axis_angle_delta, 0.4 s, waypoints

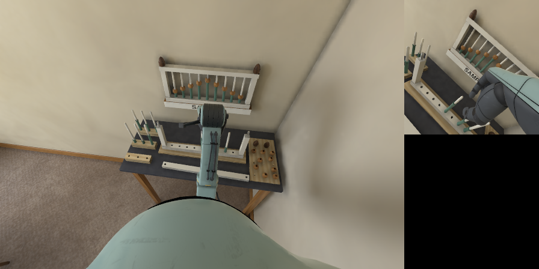R 585 -98 1099, 6 -1 -100, 99 -12 6, 15, tips 20 32 149, 21 80 150, 8 52 89, -13 48 80. Base. Head -9 53. Camera 104 -12 1687, 60 -10 -79, -16 -99 0

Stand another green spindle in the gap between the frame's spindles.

position: 6.6 15.2 -1.1; rotation: 0.74 0.42 0.52 0.3; gripper: 1.5; thumb: 0.0 0.0 0.0; index: 0.0 0.0 0.0; middle: 0.0 0.0 0.0; ring: 0.0 0.0 0.0
base: 0.0 0.0 0.0
head: 0.1 0.0
